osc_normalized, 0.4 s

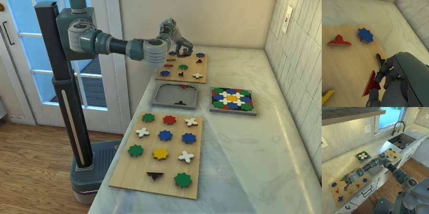R 579 16 47, 1 0 -100, 98 18 1, 4, tips 18 33 106, 18 60 108, 7 44 66, -10 41 59, -21 40 54. Base. Camera 246 -1253 610, 13 81 -57, 99 -16 -1

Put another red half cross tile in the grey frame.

[-0.261, -0.434, 0.066, -0.003, 0.006, 0.400, 1.00, 0.000, 0.000, 0.000, 0.000, 0.000, 0.000, 0.000, 0.007, -0.015, 0.001, 0.000, -0.010, -0.002, 0.005, -0.008, 0.000, 0.000, 0.000]
